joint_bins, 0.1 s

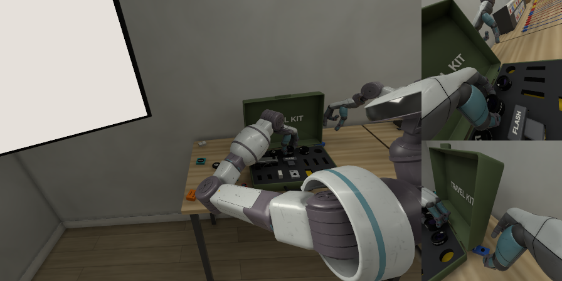R joints 96 56 -54 93 89 -63 15, 814 -260 941, -14 36 -92, 93 37 0, 30, tips 21 23 153, 22 93 155, 9 54 92. L joints 92 34 -54 103 67 -73 2, 756 7 884, 1 -2 -100, -57 82 -2, 46, tips 22 -24 153, 34 -90 155, 9 -91 154. Torso joints 347. Base. Camera -223 477 1601, 86 -6 -51, -15 -98 -14

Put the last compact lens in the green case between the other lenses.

126 125 127 125 125 131 127 65 128 128 128 128 128 128 128 128 128 128 128 128 128 128 128 128 68 128 128 128 128 128 128 128 128 128 128 128 128 128
